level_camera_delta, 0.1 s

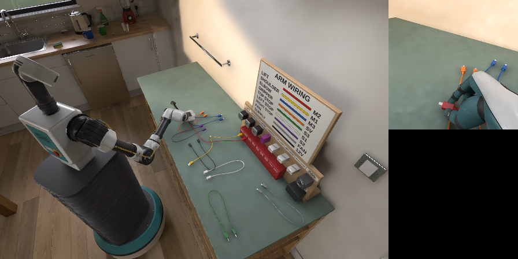R -120 1007 1083, -29 86 43, 83 0 56, 1, tips 15 34 124, 17 55 125, 6 44 66, -10 41 59, -21 40 54. Base. Camera 1039, -5 72 69, 100 6 0

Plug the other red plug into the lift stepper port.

R504460488502505508499t504530486i505471484m500500497r500501498l500501498 B500500500
